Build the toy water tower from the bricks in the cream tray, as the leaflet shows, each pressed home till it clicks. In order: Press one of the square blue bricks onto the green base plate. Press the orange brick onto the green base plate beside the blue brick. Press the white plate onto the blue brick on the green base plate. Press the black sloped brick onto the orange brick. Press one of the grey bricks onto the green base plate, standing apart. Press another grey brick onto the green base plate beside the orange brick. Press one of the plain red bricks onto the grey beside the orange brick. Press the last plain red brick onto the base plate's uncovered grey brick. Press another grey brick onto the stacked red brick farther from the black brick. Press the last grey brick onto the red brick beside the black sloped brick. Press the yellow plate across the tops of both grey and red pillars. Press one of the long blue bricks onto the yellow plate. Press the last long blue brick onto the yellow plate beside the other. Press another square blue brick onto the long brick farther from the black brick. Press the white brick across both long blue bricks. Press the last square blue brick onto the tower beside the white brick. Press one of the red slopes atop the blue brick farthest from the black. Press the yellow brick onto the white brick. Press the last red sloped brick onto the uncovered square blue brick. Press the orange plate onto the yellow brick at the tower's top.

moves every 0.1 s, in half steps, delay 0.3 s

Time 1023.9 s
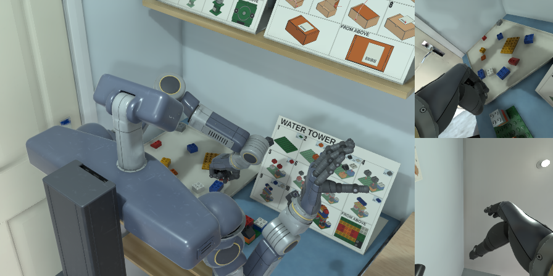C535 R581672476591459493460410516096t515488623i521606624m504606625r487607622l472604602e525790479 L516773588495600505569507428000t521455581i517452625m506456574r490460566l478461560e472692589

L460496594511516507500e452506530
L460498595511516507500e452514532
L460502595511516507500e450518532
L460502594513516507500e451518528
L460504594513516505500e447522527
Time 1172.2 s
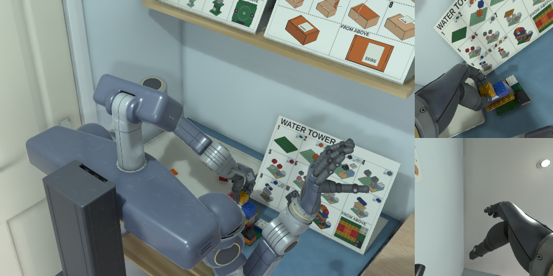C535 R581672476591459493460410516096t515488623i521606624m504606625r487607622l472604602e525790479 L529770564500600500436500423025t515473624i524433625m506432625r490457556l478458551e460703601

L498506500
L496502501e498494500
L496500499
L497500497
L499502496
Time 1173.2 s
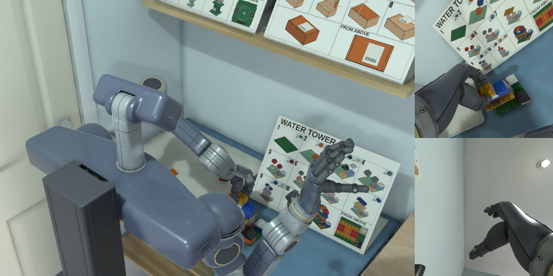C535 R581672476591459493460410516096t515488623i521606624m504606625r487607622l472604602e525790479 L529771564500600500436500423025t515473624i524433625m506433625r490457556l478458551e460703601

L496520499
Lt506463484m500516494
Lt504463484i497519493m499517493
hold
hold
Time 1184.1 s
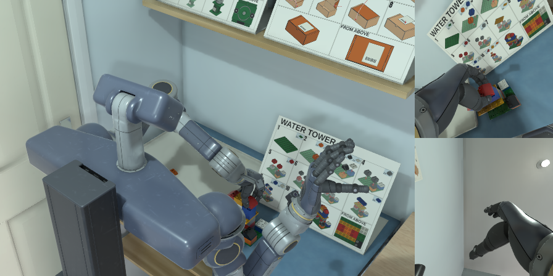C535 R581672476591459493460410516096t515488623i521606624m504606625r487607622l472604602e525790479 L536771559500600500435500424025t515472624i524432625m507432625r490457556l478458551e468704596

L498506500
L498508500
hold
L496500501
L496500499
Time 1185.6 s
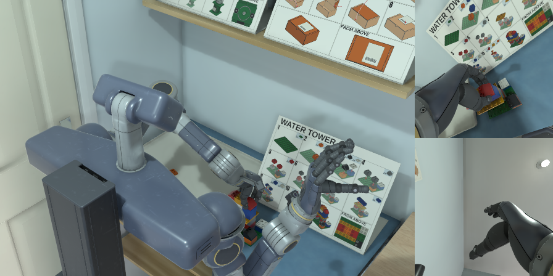C535 R581672476591458493460410516096t515488623i521606624m504606625r487607622l472604602e525790479 L535773559500600500436500423025t515473624i524433625m507432625r490457556l478458551e468704597

L496516501
L496518501
Lt504464484m498517493
hold
L496508499
L494500501t503472490i498514496m500513495
L496498501t501490498i499505499m500505499
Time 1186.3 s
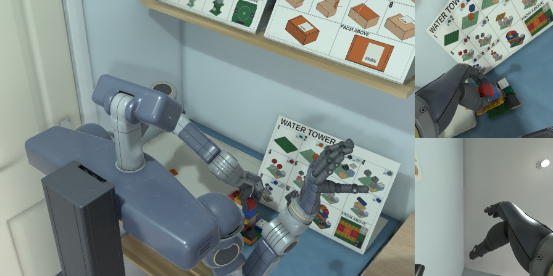C535 R581672476591458493460410516096t515488623i521606624m504606625r487607622l472604602e525790479 L535773559501600500436501423025t515473624i524433625m506433624r490457556l478458551e468705597

Lt500501500i500499500m500499500e500492498
Lt500502500i500498500m500498500
Lt500502500i500497500m500497500
Lt500503500i500496500m500496500
Lt500505500i500496500m500496500r500502503l500502504
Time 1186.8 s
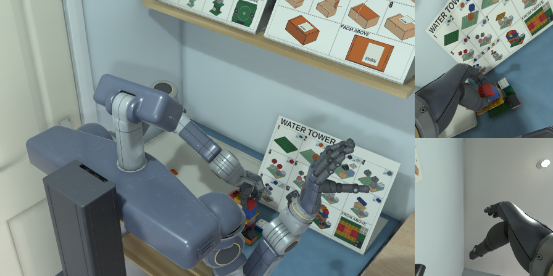C535 R581672476591459493460410516096t515488623i521606624m504606625r487607622l472604602e525790479 L535773559500600500436500423029t515475624i524431625m506431625r490457556l478458551e468704597

Lt500503500i500498500m500498500r500503504l500501503
Lm500500501r500502507l501502506
Lm500501500l501500503
Lr500501503l500500503
Lr500500502l500500502
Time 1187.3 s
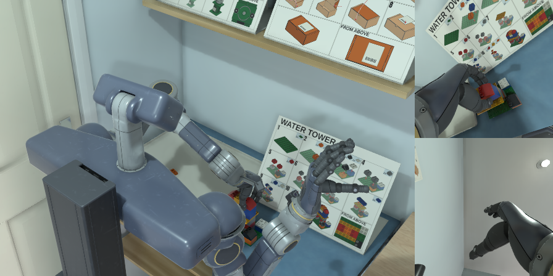C535 R581672476591459493460410516096t515488623i521606624m504606625r487607622l472604602e525790479 L535773559500600500436500423038t514480624i524427625m506426625r490459559l478460554e468704596

Lr500500502
L496498499r500500502
L496490499l501500501
L498480500r500500501
L498468500
L498460500
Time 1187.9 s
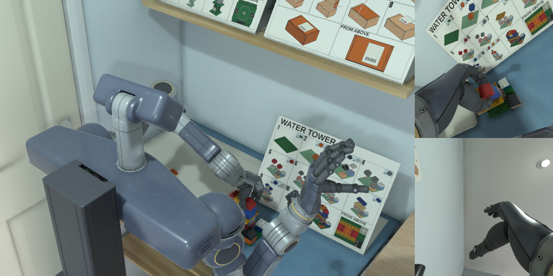C535 R581672476591459493460410516096t515488623i521606624m504606625r487607622l472604602e525790479 L535773559500600500436500423037t514480624i524427625m506427625r490460565l478460558e468704597

L498468500
L498482500l500501501
L498492500
hold
hold
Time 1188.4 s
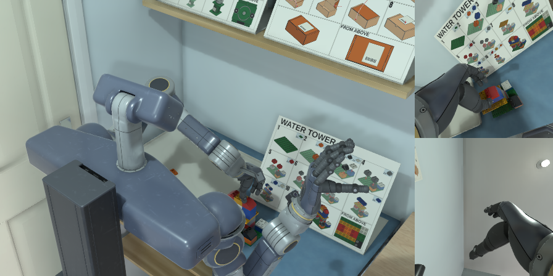C535 R581672476591459493460410516096t515488623i521606624m504606625r487607622l472604602e525790479 L535765559500600500436500423037t514480624i524427625m506427625r490460566l479460559e467700597

hold
Li500499500
Lt500507502i498491502m500508496
Lt500519502i495479502m499521480
Lt500527500i495473499m500527461
Lt501524497i494479496m501518457
Lm501507473
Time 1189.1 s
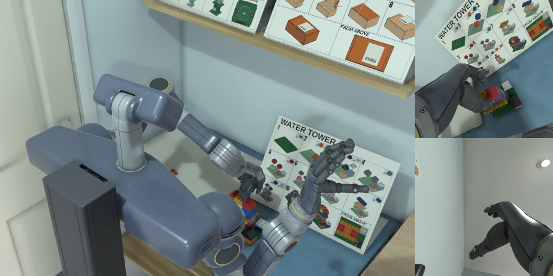C535 R581672476591459493460410516096t515488623i521606624m504606625r487607622l472604602e525790479 L535764559500600500436500423042t514484625i523420627m506433622r490460566l479461560e466700596

Li497496498
Lm500500497
hold
L496494501500496498500t500492501i500507500
L490486506500492498500t500489501i500511500
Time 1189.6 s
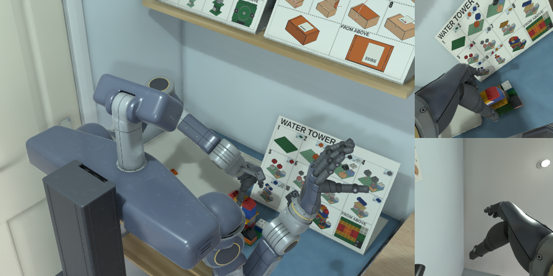C535 R581672476591459493460410516096t515488623i521606624m504606625r487607622l472604602e525790479 L535764559500600500436500423070t515512623i516397624m506457576r490460566l479461560e466700596

L482482516500484500500t500487500i500511499e489484502
L471484530500474500500t500489496i500512489e483482504
L457490544500466500500t500489490i501513482e475492513
L446496555500460500500t501488484i501510485e467496517
L441504560500456500500t501490486i501509493e463498518
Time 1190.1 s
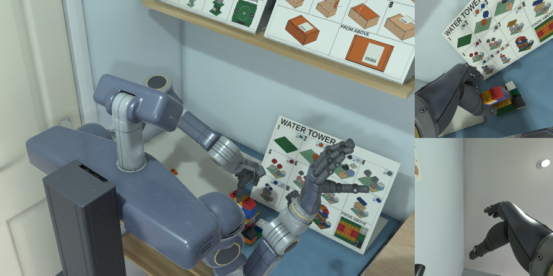C535 R581672476591459493460410516096t515488623i521606624m504606625r487607622l472604602e525790479 L532762562500600500444500417050t515499624i515411624m506456574r490460566l479461560e465698597

L439508562500454500500t501488492i500503499e461502518
L439512562500454502500t500491497i500505500e459504519
L440514564500454502500t499498499i500504499l500500499e459508519
L441516562500454500500t500495498i502510496m500500497r500499498l500499498e459508517
L441518562502456500500t500499500i500501500m500500499r500499500l500499500e460504513
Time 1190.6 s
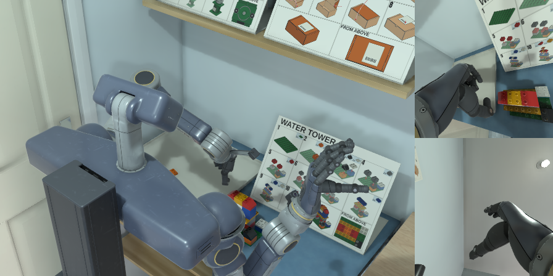C535 R581672476591458493460410516096t515488623i521606624m504606625r487607622l472604602e525790479 L517762578501600500481500402023t517480607i516426608m506456574r490460566l479461560e456697601

L441520560502456500500m500500501r500500501l500500501e462486506
L441522560500454500500e462486504
L441524560500454500500e461502508
L441526560500454502500e465516510
L443528561500454502500e465518510
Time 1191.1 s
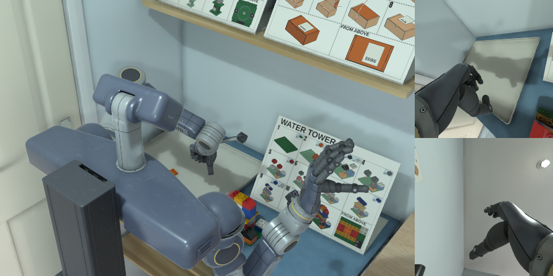C535 R581672476591458493460410516096t515488623i521606624m504606625r487607622l472604602e525790479 L501767596501600500525500403018t516476606i517430607m506456574r490460566l478461560e444697605

L444530559500456500500e465520508
L444532557502456500500e465520508
L446534557502454500500
L449540554500454500500
L449544552500456500500
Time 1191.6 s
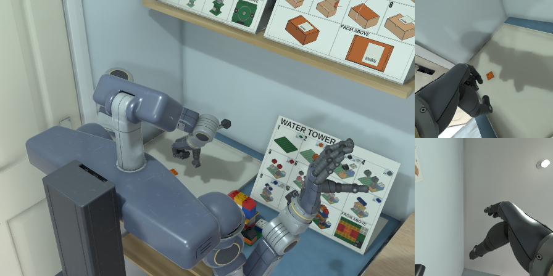C535 R581672476591459493460410516096t515488623i521606624m504606625r487607622l472604602e525790479 L485776613500600500564500423018t516477606i517430608m506456574r490460566l478461560e433700608

L455544545502456500500e487534505
L468542534502456500500e499532504
L479538520500460500500e505532503
L488530509500468500500e510528502
L495520505502476500500e512518501
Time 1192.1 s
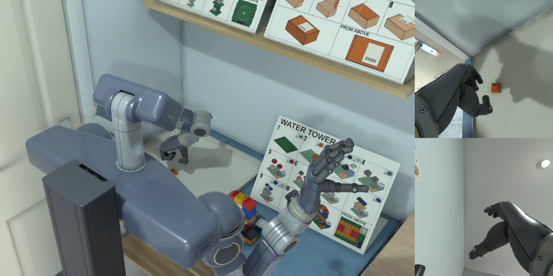C535 R581672476591458493460410516096t515488623i521606624m504606625r487607622l472604602e525790479 L472787627500600500591500458018t516477606i517430608m506456575r490460566l478461560e426709610

L498510500502486500500e510510500
L498504498500494500500e502508500
hold
hold
hold
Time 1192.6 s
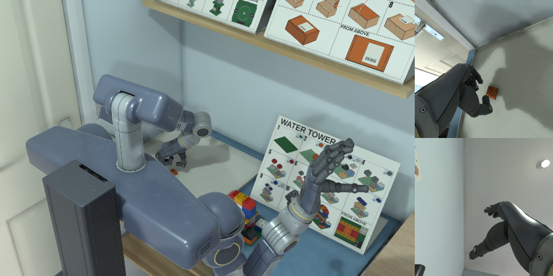C535 R581672476591458493460410516096t515488623i521606624m504606625r487607622l472604602e526790480 L470794630500600500598500480018t516477606i517430608m506456575r490460566l478461560e427715610

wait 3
L500506500
L500514500
L500520500
L498524500
L498522498
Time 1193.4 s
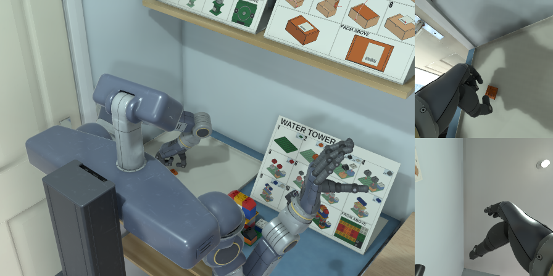C535 R581672476591458493460410516096t515488623i521606624m504606625r487607622l472604602e525790479 L470795630500600500598500481018t516477606i517430608m506456575r490460566l478461560e427716610

L498520498
L500514498
L500508498
L498504498
hold
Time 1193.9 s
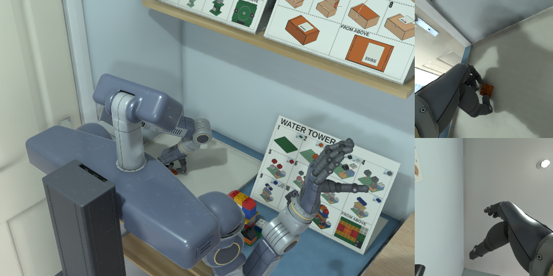C535 R581672476591458493460410516096t515488623i521606624m504606625r487607622l472604602e525790479 L470801630500600500598500481018t516477606i517430608m506456575r490460566l478461560e428720610

hold
Lt501496500i501504500
Lt501495500i501505500
Li501505500
Lt500500499i500502499r500500499
Lt500497498i500504498m500500498r500500498l501500498
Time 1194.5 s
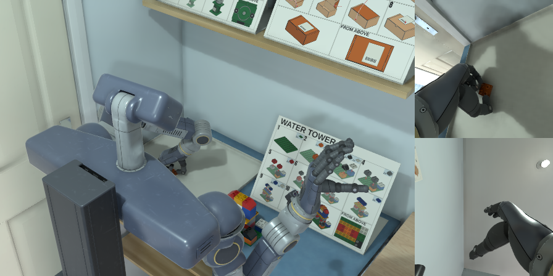C535 R581672476591458493460410516096t515488623i521606624m504606625r487607622l472604602e525790479 L470802630500600500598500481017t517476606i517431608m506456574r490460566l478461560e429721610

Lm500500497r500500497l501500497
Lt501495499i501504499m500500497r500500497
Li501505499m500500497r500500497l500500498
Lt501494498i501506498m500500497r500500497l500499498
Lt500493498i501507498m500500497l500499498
Lt500492497i501507497m500500497r500499498l500499498
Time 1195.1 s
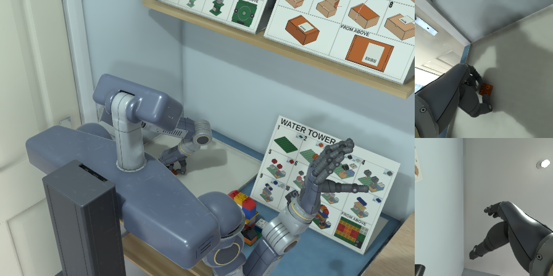C535 R581672476591459493460410516096t515488623i521606624m504606625r487607622l472604602e525790479 L470802630500600500598500481015t517475607i517433608m506456571r490460563l479461557e429721610

hold
Lt500491497i501509497m500500497r500499498l500499498
L500498498500502500500
L501486496500506500500t501490496i502510496m500499498r500499498l500499498
L504470493500512500500e500474498
L515450481500520500500m500499498r499499498l500499498
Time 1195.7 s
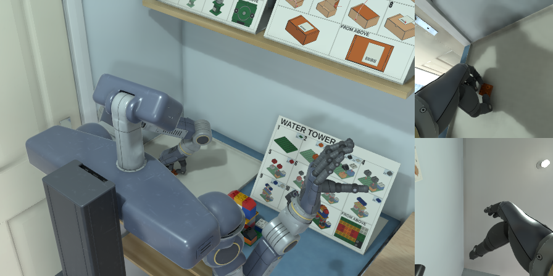C535 R581672476591459493460410516096t515488623i521606624m504606625r487607622l472604602e525790479 L470802630500600500598500481015t517475607i517433608m506456566r490459560l478459554e429721610

L528436465500528500500
L542432450500534500500e519454496
L553436438500536500500e539436490
L559442431500536500500e553428483
L561448430500536500500e558436478
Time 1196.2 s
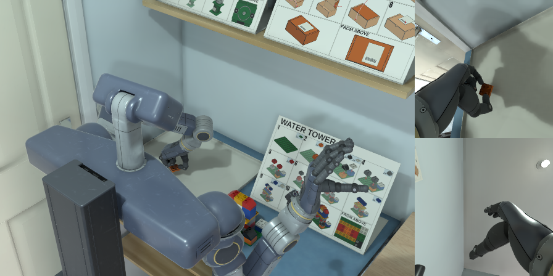C535 R581672476591458493460410516096t515488623i521606624m504606625r487607622l472604602e525790479 L474792626500600500594500466015t517474607i518433608m506455563r490458557l478458551e429713610

L564454426500536500500e558456478
L564458424500536500500e558476480
L564462424498536500500e556484480
L564464424498536500500e559488476
L565468422500536500500e562490473
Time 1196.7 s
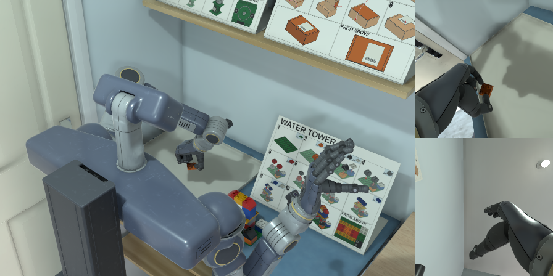C535 R581672476591459493460410516096t515488623i521606624m504606625r487607622l472604602e525790479 L490777607500600501576501435015t517474607i518433608m506455563r490458557l478458551e442697606

L567472421500536500500e565492468
L567476421500536500500e563494465
L565480422500536500500e560496462
L561486430498536498500e554500463
L553494438498536498500e544502467
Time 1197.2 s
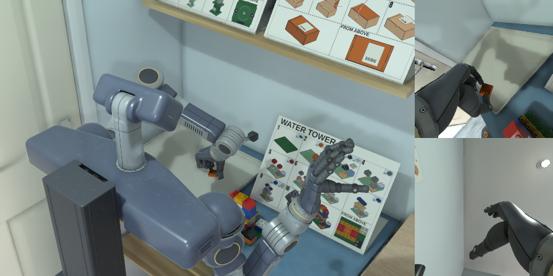C535 R581672476591459493460410516096t515488623i521606624m504606625r487607622l472604602e525790479 L509767586500600500550501413015t517474607i518433608m506455563r490458557l478458551e459693598

L542502450500532498500
L529508462500526500500
L517514477500518500500
L507518489500510498500
L501514496
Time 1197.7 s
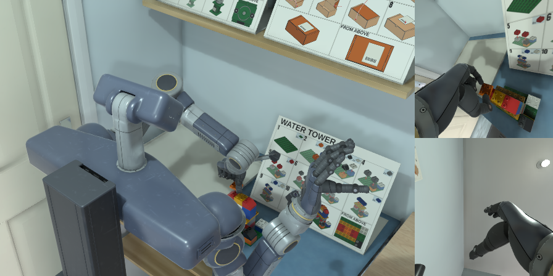C535 R581672476591459493460410516096t515488623i521606624m504606625r487607622l472604602e525790479 L525765568500600500518500402015t517474607i518433608m506455563r490458557l478458551e473693589

L498508500
L498502500498500500500
hold
hold
hold
